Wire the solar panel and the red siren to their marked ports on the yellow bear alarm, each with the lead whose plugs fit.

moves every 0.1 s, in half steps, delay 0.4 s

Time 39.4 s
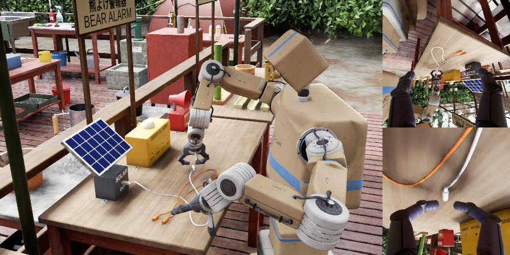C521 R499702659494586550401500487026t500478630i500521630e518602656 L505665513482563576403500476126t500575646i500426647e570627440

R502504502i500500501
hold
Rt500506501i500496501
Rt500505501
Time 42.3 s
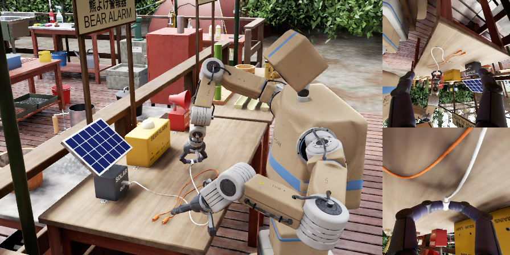C521 R496695664483587547406500467007t500488629i500511630e522595664 L505665513482563576403500476126t500575646i500426647e570627440

R469488559500448498500e558532613
R469498559500448500500e563552610
R469506559500450500500t500510493i500484489e568562599
R469512559500452500500e567562581
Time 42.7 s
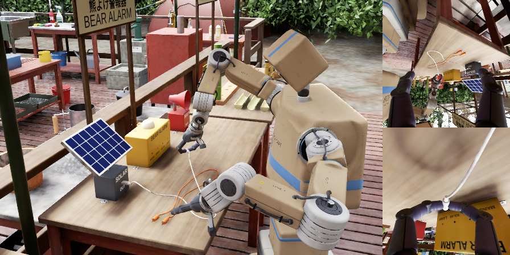C521 R490689674470587539421500438007t500487630i500510630e532593685 L505665513482563576403500476126t500575646i500426647e570626440

R469514551500460500500t500512492i500481487e551556555
R470514539500470502500t500514490i500478484e531542532
R473514524500482502500t500516489i500475481e510528513
R478514514500490502500t500518487i500473478e496524503
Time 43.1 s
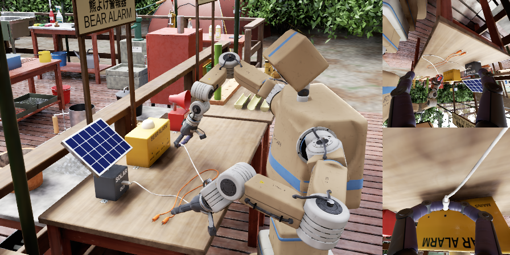C521 R482690688458588522453500412007t500487629i500510630e546605706 L505665514481563576403500476126t500575646i500426647e570627440

R486508504500494500500i500473479e494518499
R496502501t500514490i500478484e496510499
Rt500511493i500482488e498500498
Rt500509494i500485490
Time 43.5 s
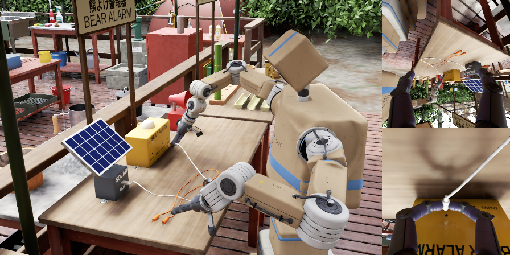C521 R475693694455588515467500405007t500488630i500511630e550612711 L505664514481563576403500476126t500575646i500426647e570627440

hold
hold
hold
R502498500
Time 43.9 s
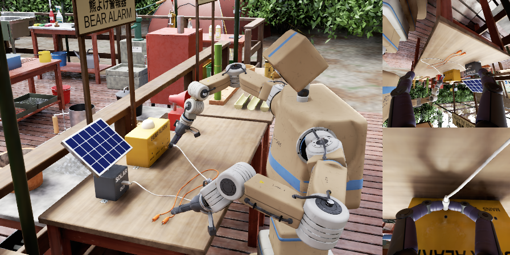C521 R474694695455588515469500405007t500488630i500511630e550613711 L505664514482563576403500476126t500575646i500426647e570627440

R502498498
hold
hold
hold
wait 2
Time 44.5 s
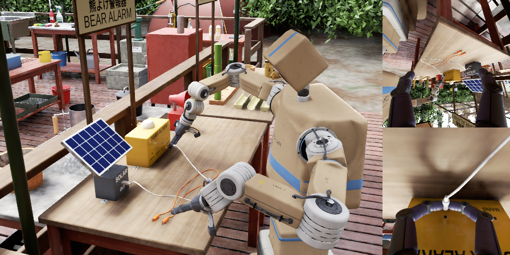C521 R474694694455588515469500405007t500487630i500511630e549613711 L505665514482563576403500476126t500575646i500426647e570627440

hold
R494494503
R488490504500498500500
R486490504
R486492504500498500500
R488494504
R491494505
R491496505
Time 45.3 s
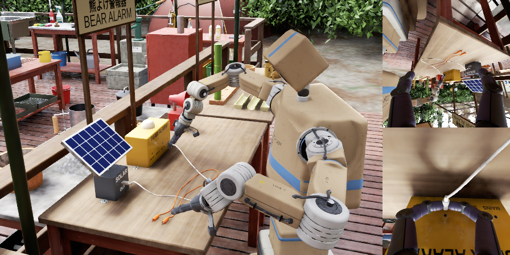C521 R472693695455588514469500405007t500487630i500511630e548613710 L505665514481563576403500476126t500575646i500426647e570627440

R490496503
R492496501
R492496503
Rt500510494i500484489
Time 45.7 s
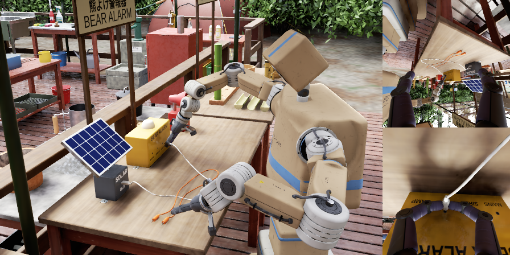C521 R469693696455588514470500405007t500487630i500511630e547613709 L505665514481563576403500476126t500575646i500426647e570627440

Rt500512492i500481486
Rt500514491i500478484
Rt500516489i500475481
Rt500518487i500473478
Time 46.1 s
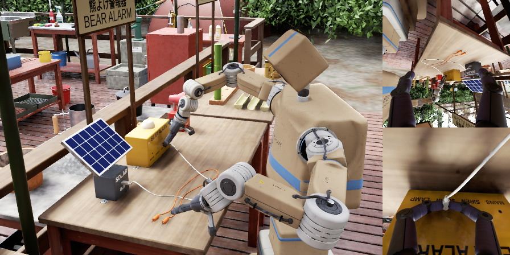C521 R468692696455588514470500405007t500487629i500511630e546613708 L505665514481563576403500476126t500575646i500426647e570627440

Rt500519485i500471475
hold
R494498503
R490498503
R490496503
R490496503
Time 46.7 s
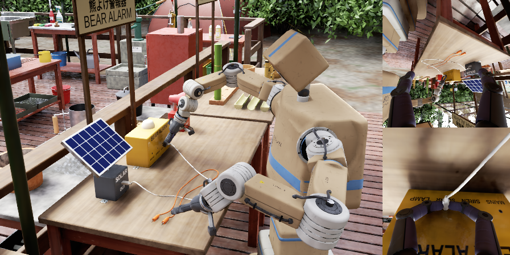C521 R468692696455588514470500405007t500488629i500511630e546613708 L505665514482563576403500476126t500575646i500426647e570627440

R488496504
R486496504
R487496506
R488494504
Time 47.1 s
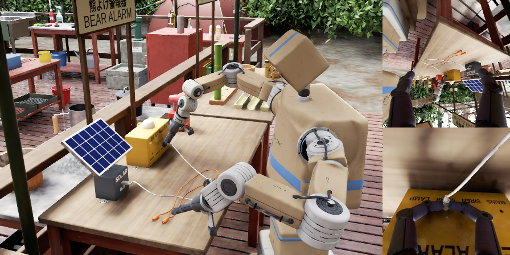C521 R467693697455588514470500405007t500488629i500511630e545613708 L506665513481563576403500476126t500575646i500426647e570627440

R488494504
R488492504
R486492504
R484490504
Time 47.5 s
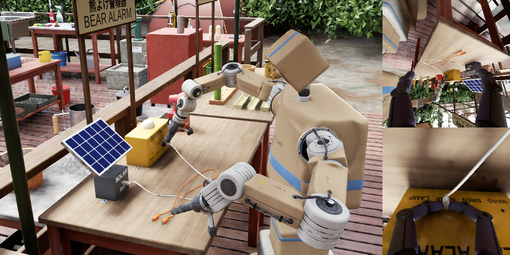C521 R466693697455588514470500405006t500488629i500511630e544613707 L505665513482563576403500476126t500575646i500426647e570627440

hold
hold
R494494503
hold
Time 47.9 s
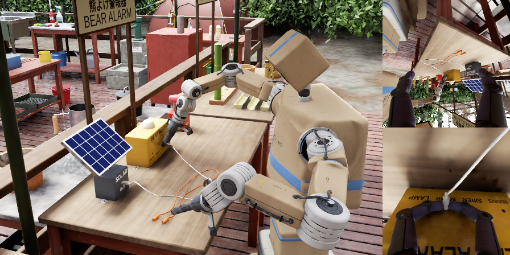C521 R466693697456589514470500405006t500488629i500511630e544613707 L506665513481563576403500476126t500575646i500426647e570627440

hold
R500494500
R504496499
R506496499
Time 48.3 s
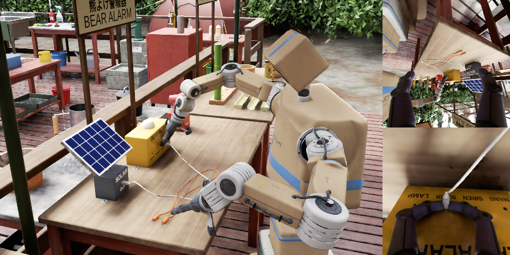C521 R465693697455588514470500405006t500488630i500511630e544613707 L505665514481563576403500476126t500575646i500426647e570627440

Ri500472477
Rt500516489i500476482
Rt500517487i500474480
Rt500515489i500476482
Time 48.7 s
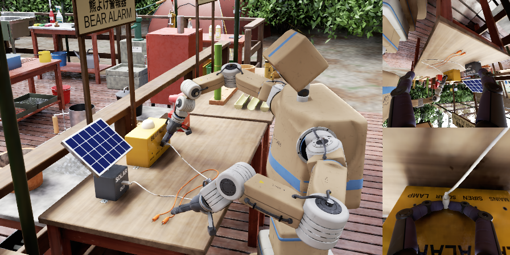C521 R465693697455588514470500405006t500488630i500511630e544613707 L505665514482563576403500476126t500575646i500426647e570627440

Rt500507496i500489494
Rt500499500i500501500
Rt500497500i500503500
Rt500495500i500505500
R502498500t500494500i500506500
Rt500497500
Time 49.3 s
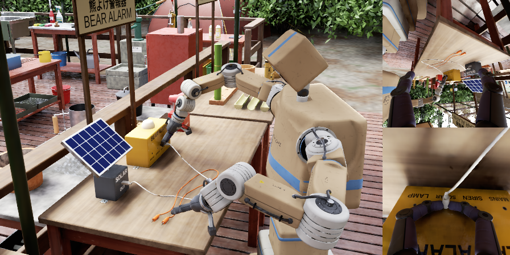C521 R465692697455588514470500405007t500487630i500511631e545613707 L505665514482563576403500476126t500575646i500426647e570627440

Ri500502500
R502496500t500501500
R512480496500496500500
R525460492500494500500t500497500i500503500
